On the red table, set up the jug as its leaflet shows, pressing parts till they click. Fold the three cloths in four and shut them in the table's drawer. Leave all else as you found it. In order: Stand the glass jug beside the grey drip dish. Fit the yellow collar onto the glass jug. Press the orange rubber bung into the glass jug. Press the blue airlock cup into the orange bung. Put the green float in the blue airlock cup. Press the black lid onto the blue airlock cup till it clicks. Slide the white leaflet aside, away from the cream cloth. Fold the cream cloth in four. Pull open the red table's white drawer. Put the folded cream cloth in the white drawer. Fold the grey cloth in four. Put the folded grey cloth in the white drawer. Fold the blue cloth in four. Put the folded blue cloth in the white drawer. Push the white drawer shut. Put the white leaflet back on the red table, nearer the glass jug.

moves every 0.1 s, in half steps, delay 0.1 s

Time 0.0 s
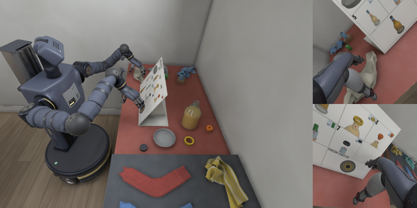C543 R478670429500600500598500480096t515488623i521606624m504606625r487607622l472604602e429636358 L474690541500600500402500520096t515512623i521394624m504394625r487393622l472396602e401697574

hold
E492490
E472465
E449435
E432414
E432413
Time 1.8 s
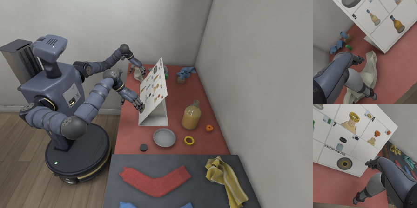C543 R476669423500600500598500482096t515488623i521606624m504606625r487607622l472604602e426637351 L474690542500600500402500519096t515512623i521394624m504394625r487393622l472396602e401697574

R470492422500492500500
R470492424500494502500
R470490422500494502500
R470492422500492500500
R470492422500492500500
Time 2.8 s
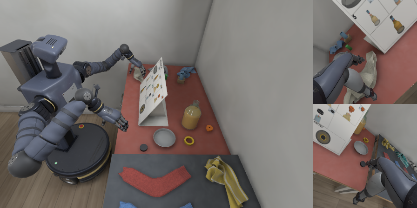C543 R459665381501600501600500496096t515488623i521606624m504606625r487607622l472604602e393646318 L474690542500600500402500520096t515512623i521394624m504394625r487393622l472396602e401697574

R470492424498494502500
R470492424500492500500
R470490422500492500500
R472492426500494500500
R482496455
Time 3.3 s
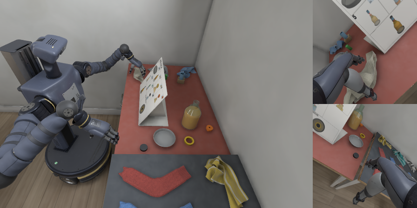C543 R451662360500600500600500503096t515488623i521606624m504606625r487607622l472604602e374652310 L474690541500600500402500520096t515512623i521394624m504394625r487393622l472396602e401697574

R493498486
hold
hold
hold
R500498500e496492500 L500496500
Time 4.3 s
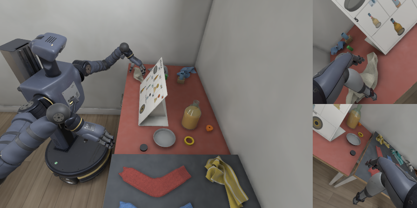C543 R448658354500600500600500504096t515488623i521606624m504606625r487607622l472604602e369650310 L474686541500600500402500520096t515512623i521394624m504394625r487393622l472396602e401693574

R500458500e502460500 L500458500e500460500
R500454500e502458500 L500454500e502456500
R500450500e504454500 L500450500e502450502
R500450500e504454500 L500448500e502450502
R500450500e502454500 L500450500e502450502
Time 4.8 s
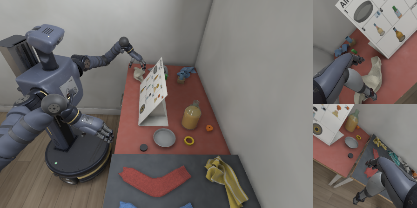C543 R448647354500600500600500504096t515488623i521606624m504606625r487607622l472604602e369639310 L474675541500600500402500520096t515512623i521394624m504394625r487393622l472396602e401682574

R500456500e500456500 L500456500e500456500
R500458500e500456500 L500460500e498460500
R500460500e498458500 L500460500e500460500
R498462500e500460500 L498462500e500462500
R498460500e502462500 L498460500e500460500
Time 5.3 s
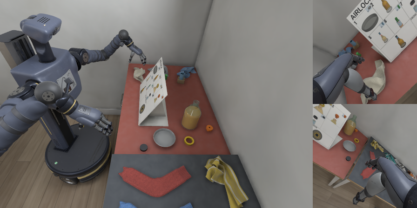C543 R448634354500600500600500504096t515488623i521606624m504606625r487607622l472604602e369627310 L474662541500600500402500520096t515512623i521394624m504394625r487393622l472396602e401670574

R500460500e500460500 L500460500e500460500
R500462500e500460500 L500460500e500460500
R500458500e500460500 L500458500e500460500
R500458500e500458500 L500458500e500460500
R500460500e500458500 L500460500e500460500
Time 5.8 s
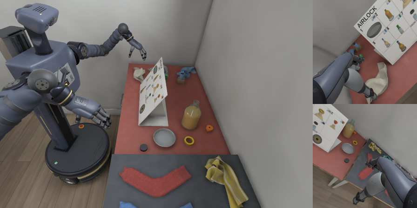C543 R448624354500600500600500504096t515488623i521606624m504606625r487607622l472604602e369616310 L474651541500600500402500519096t515512623i521394624m504394625r487393622l472396602e401659574

R500462500e500460500 L500462500e500462500
R500460500e500462500 L500462500e500462500
R500460500e502462500 L500460500e500460500
R500460500e500460500 L500460500e500460500
R500462500e500460500 L500460500e500460500
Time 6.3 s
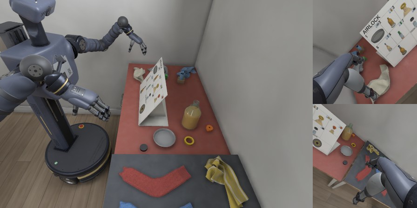C543 R448613354500600500600500504096t515488623i521606624m504606625r487607622l472604602e370605310 L474641542500600500402500520096t515512623i521394624m504394625r487393622l472396602e401648574

R498460500e500460500 L500462500e500462500
R498460500e500460500 L500460500e500462500
R500460500e500460500 L500460500e500462500
R500462500e500460500 L500462500e500462500
R500462500e500462500 L500462500e498462500
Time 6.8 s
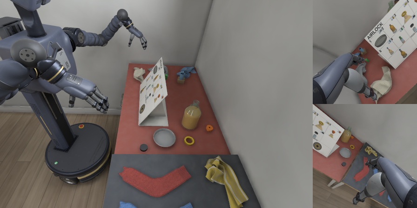C543 R448602354500600500600500504096t515488623i521606624m504606625r487607622l472604602e369594310 L474630542500600500402500519096t515512623i521394624m504394625r487393622l472396602e401637574

R500460500e500460500 L500458500e500458500
R500460500e500458500 L498460500e500460500
R500462500e500462500 L498462500e500462500
R500460500e502462500 L500462500e500462500
R500462500e500460500 L500462500e500460500
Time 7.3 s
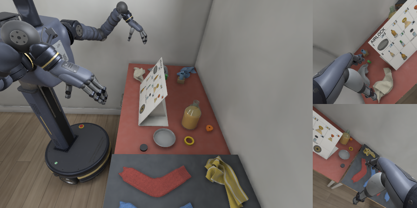C543 R448591354500600500600500504096t515488623i521606624m504606625r487607622l472604602e369584310 L474619542500600500402500519096t515512623i521394624m504394625r487393622l472396602e401627574

R500462500e500460500 L500462500e500462500
R498462500e500462500 L500460500e500462500
R500460500e500462500 L500460500e500460500
R500460500e500460500 L500460500e500460500
R500460500e500460500 L500460500e500460500
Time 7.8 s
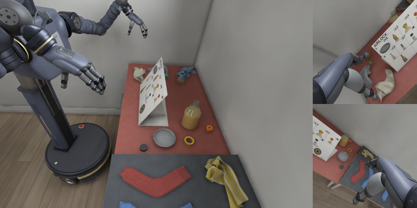C543 R448581354500600500600500504096t515488623i521606624m504606625r487607622l472604602e369573310 L474609542500600500402500520096t515512623i521394624m504394625r487393622l472396602e401616574

R500462500e500460500 L500462500e500462500
R500462500e500462500 L500462500e500462500
R500462500e500462500 L500462500e500462500
R500462500e500462500 L500462500e500462500
R500464500e500464500 L500464500e500464498
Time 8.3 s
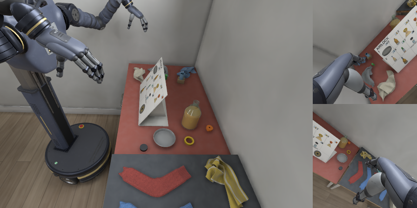C543 R448570354500600500600500504096t515488623i521606624m504606625r487607622l472604602e369562310 L474598542500600500402500519096t515512623i521394624m504394625r487393622l472396602e401605574

R498468500e496464500 L500468500e498468496
R498476500e494466500 L500474500e496474496
R500482500e496476500 L498482500e496482498
R500488500 L498488500
hold
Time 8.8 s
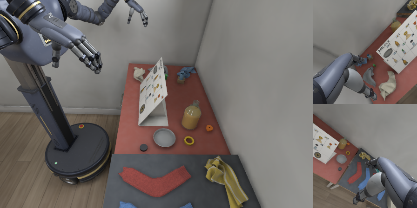C543 R448563354500600500600500504096t515488623i521606624m504606625r487607622l472604602e369554309 L474590542500600500402500519096t515512623i521394624m504394625r487393622l472396602e401597574

hold
hold
hold
hold
E502508
E505530
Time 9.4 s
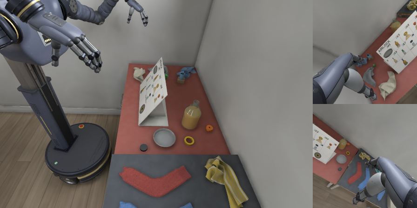C543 R448562354500600500600500504096t515488623i521606624m504606625r487607622l472604602e369553310 L474590542500600500402500520096t515512623i521394624m504394625r487393622l472396602e401597574

E509555
E511567
E510557
hold
hold
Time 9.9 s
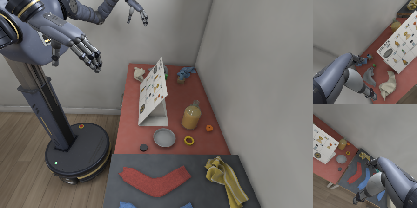C543 R448562354500600500600500504096t515488623i521606624m504606625r487607622l472604602e369553310 L474590542500600500402500519096t515512623i521394624m504394625r487393622l472396602e401597574

hold
hold
hold
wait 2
B503500497
B513500489
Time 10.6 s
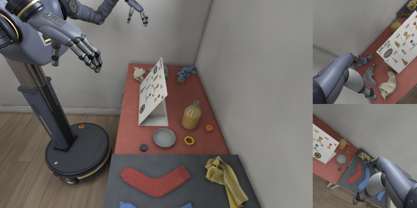C543 R448562354500600500600500504096t515488623i521606624m504606625r487607622l472604602e369553310 L474590542500600500402500520096t515512623i521394624m504394625r487393622l472396602e401597574

B526499477
R511504495 L511504495 B539499466
R515506491 L515504491 B550498458
L512502493 B557498452
B561497447
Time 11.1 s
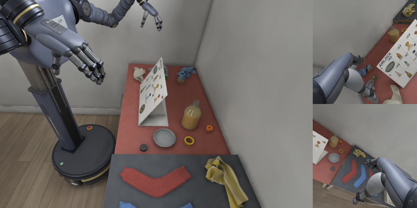C543 R455562339500600500600500493096t515488623i521606624m504606625r487607622l472604602e371553305 L503590522500600500405500531096t515512623i521394624m504394625r487393622l472396602e428597565

R496500498 L498498498 B561497447
B558497450
B552498457
B542498465
B530499475
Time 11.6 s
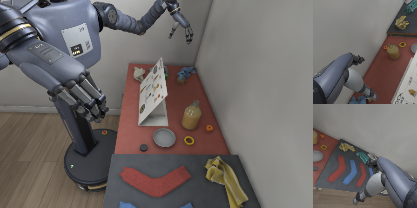C543 R463562313500600500597500475096t515488623i521606624m504606625r487607622l472604602e373553295 L543590484500600500412500548096t515512623i521394624m504394625r487393622l472396602e479597540

R493496506 B516499487
R492494508 L490496510 B505500499
R492494510 L490496511 B500500509
B499500519
B499500529
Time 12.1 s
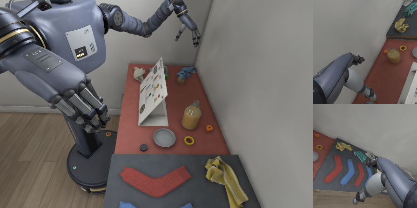C543 R465562309500600500596500473096t515488623i521606624m504606625r487607622l472604602e375553292 L548589479500600500413500549096t515512623i521394624m504394625r487393622l472396602e490597532

R508502498 L504502499 B500500538
B500500547
B500500555
L496500504 B500500563
R498498504500498500500 B500500569
